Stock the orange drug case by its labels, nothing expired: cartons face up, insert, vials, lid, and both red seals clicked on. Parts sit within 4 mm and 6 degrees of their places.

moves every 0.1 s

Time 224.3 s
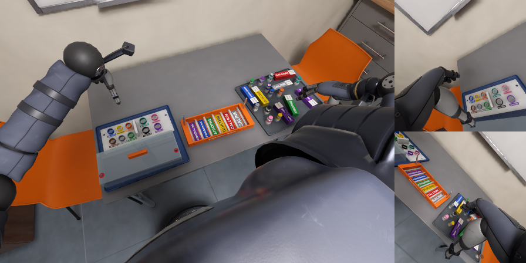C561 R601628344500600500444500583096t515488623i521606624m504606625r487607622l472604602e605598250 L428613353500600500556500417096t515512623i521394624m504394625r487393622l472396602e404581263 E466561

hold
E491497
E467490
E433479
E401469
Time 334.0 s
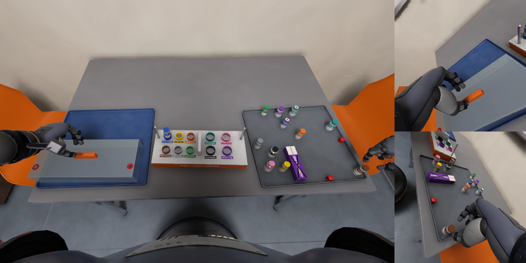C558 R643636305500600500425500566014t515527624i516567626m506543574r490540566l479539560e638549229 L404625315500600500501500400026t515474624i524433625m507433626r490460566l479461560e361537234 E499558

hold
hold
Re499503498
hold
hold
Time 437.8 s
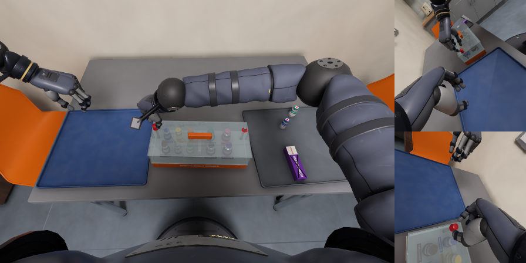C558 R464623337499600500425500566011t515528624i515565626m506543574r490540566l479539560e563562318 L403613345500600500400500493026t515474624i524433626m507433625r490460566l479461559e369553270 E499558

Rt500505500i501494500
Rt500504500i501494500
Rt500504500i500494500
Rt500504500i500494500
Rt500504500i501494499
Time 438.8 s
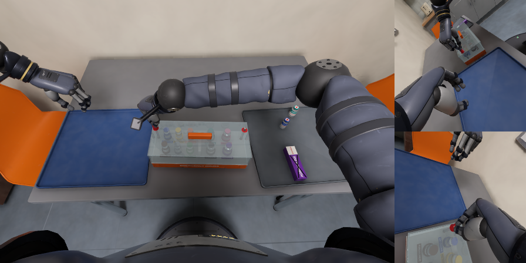C558 R464624337499600500425500566000t515539625i517552625m506544574r490540566l479539560e562563317 L403613345500600500400500493026t515474624i524433626m507433625r490460566l479461559e369553270 E499558

R500512499t501505498i501495498m500500498r500500498l500500498
R501516499t501509497i501492497m500500497r500500497
R502518500m500500497l500500497
R503521499m500500497r500500497
R503523499m500500497l500501498
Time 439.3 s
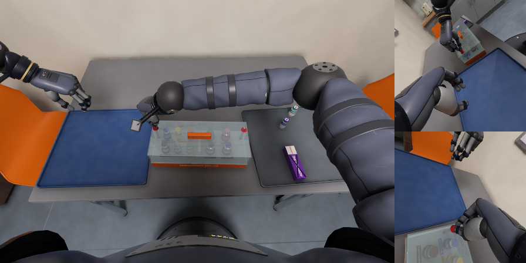C557 R462626338498600501424498565000t514539625i517551625m506544571r490540563l479539557e561564318 L402612346500600500400500493026t515474624i524433626m507433625r490460566l479461559e368554271 E499558

hold
Rm500500498r499501498l500501498
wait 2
R503518500
R503512499e500500500
R503506500
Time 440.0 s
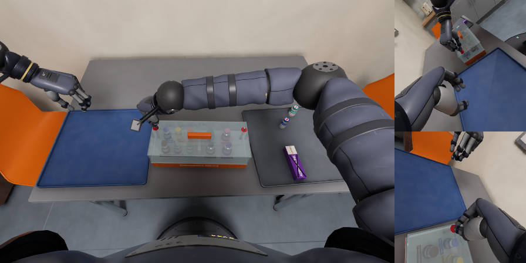C558 R463625338499600501424499565000t514540625i517551625m506544568r490541560l478540554e561563318 L402612345500600500400500493026t515474624i524433626m507433625r490460566l479461559e368554271 E499558

R502501500
R502496500
R502494499
R501495499i501491497m500500499r500501499
R500498500t501509497m500500498r500501498l501501499
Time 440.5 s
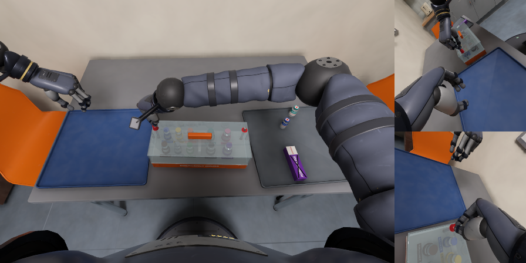C558 R463623337500600500425500566000t515541624i517551625m506544567r490541560l478540554e562561318 L402612345500600500400500493026t515474624i524433626m507433625r490460566l479461559e369553270 E499558

Rt501510496i502489496m500501498l500501498
Rt501511496i502488496m500501498r500501498
Rt502511496
Rt502506498i501495498m500499501r500500501l501499501
Rt501495499i499507500m500499505r500499505l500500502
Rt501487500i498519501m500499508r500499504l500499503
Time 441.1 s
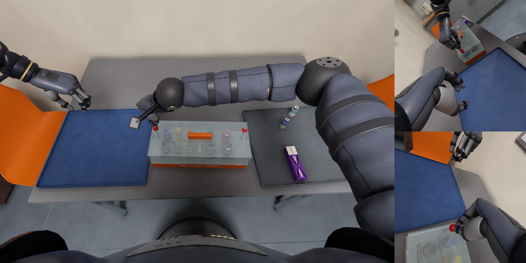C558 R463623337500600500425500566000t515540624i517551625m506544567r490542559l478541554e562561318 L402612345500600500400500493026t515474624i524433626m507433625r490460566l479461559e369553270 E499558

Rt500487500i498516500m500500507r500497504l501497504
Ri499510500r500498504l501498504
Rm500500502
hold
Rr500501501l500500501
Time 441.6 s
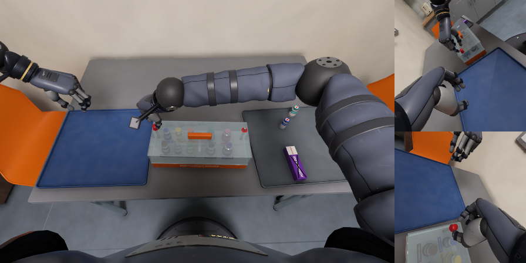C558 R463623337500600500425500566013t515527624i515566625m506544574r490539565l479539558e562561318 L403613345500600500400500493026t515474624i524433626m507433625r490460566l479461559e369553270 E499558

R500504500
R500508500
R500510499
R500510499t500501500
R500506500
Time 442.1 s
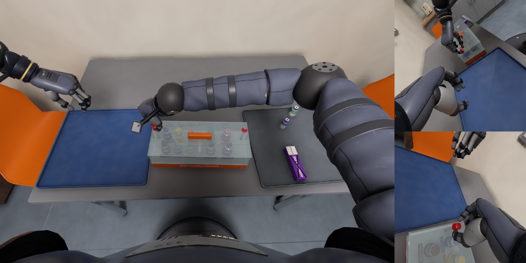C558 R463628337500600500425500566013t515527624i515566625m506544574r490540566l479538559e561564317 L403613345500600500400500493026t515474624i524433626m507433625r490460566l479461559e369553270 E499558

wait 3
Rt500504500i500496500
hold
Rt500504500i500495500
Rt500503500i500495500
Rt500503500i500495500
Rt500503500i500500499
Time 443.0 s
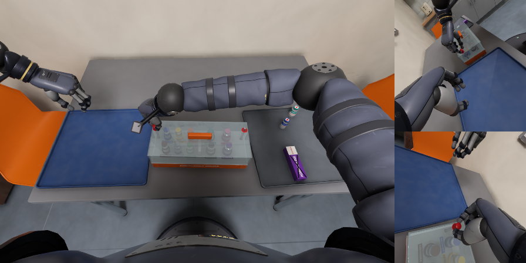C558 R463628337500600500425500566005t515532624i515561626m506544574r490540566l479538559e561564317 L403613345500600500400500493026t515474624i524433626m507433625r490460566l479461559e369553270 E499558

Rt500503499i501494498
Rt501510497i502487496m500500497r500501498l500501498
Rt501516494i503481493r500500497l501501497
Rt501517494i503481493m500500497r500500497
R501499500t502517494m500500497r500500497l501501498
R501497500m500500497r500500497l500500498
